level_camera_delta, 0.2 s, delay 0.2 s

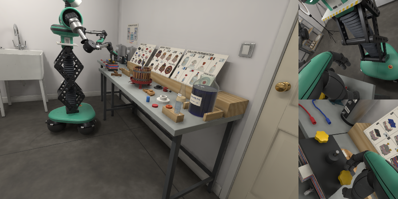R -422 278 1978, 0 100 1, 50 -1 86, 43, tips 6 17 124, 25 73 125, 8 77 126, -9 40 60, -21 39 54. L -639 161 2116, 1 100 -1, 33 0 94, 65, tips 15 -7 124, 24 -87 125, 6 -86 125, -10 -40 66, -21 -39 60. Base. Camera 1184, 4 35 94, 99 -10 0

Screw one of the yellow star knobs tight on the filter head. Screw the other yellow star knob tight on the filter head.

R499487499500500500523t508489501i499514500m498510500r500500503l500500503 L500500500500500500501t500500500i500500500m500500500r500500500l500500500 B500500500
